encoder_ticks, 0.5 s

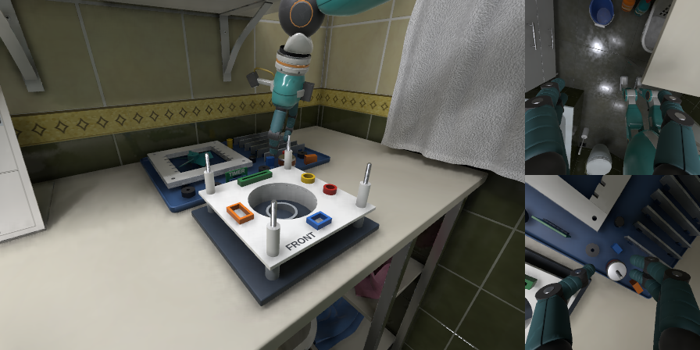R joints 69 97 -63 108 79 -60 100, 488 -448 815, 24 -9 -97, 42 -89 19, 49, tips 0 -34 146, 12 32 147, -12 32 147. L joints 74 82 -28 128 -78 106 -24, 382 269 968, 0 0 -100, 0 -100 0, 126, tips 0 75 145, 12 -74 147, -12 -74 147. Torso joints 414. Base. Head -46 26. Camera 164 -66 975, 63 -64 -44, -72 -70 0
2834,3153,1331,3282,2947,1362,3185,49,0,-34,146,12,32,147,-12,32,147,2889,2980,1730,3505,1161,3253,1771,126,0,75,145,12,-74,147,-12,-74,147,414,0,0,2048,1528,2342

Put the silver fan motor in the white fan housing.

2875,3098,1298,3156,3052,1250,3253,49,0,-34,146,12,33,147,-12,33,147,2891,2981,1732,3506,1163,3254,1772,126,0,75,145,12,-74,147,-12,-74,147,413,0,0,2048,1528,2342
